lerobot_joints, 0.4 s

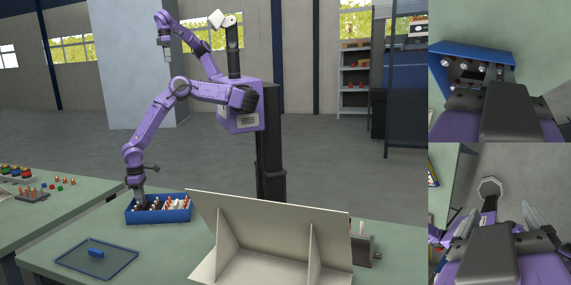R joints 170 41 55 88 34 -159 112, 353 -234 1441, 0 0 -100, 0 -100 0, 94. L joints 111 -10 -22 76 49 -51 -28, 573 303 892, -2 1 -100, -27 -96 0, 18. Torso joints 834. Base. Camera 482 1618 1478, -17 -95 -27, -98 20 -8
{"right_j1.pos": 169.7, "right_j2.pos": 40.7, "right_j3.pos": 55.4, "right_j4.pos": 88.3, "right_j5.pos": 34.2, "right_j6.pos": -158.5, "right_j7.pos": 111.7, "right_grip.pos": 100, "left_j1.pos": 111.2, "left_j2.pos": -10.2, "left_j3.pos": -21.8, "left_j4.pos": 75.7, "left_j5.pos": 48.6, "left_j6.pos": -51.2, "left_j7.pos": -28.3, "left_grip.pos": 19, "t1.pos": 834.2, "forward.pos": 0.0, "left.pos": 0.0, "turn_left.pos": 0.0}

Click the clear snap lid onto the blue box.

{"right_j1.pos": 169.7, "right_j2.pos": 40.7, "right_j3.pos": 55.4, "right_j4.pos": 88.3, "right_j5.pos": 34.3, "right_j6.pos": -158.5, "right_j7.pos": 111.7, "right_grip.pos": 100, "left_j1.pos": 112.3, "left_j2.pos": -10.4, "left_j3.pos": -21.7, "left_j4.pos": 76.3, "left_j5.pos": 48.5, "left_j6.pos": -51.7, "left_j7.pos": -28.1, "left_grip.pos": 19, "t1.pos": 834.2, "forward.pos": 0.0, "left.pos": -0.1, "turn_left.pos": 0.0}
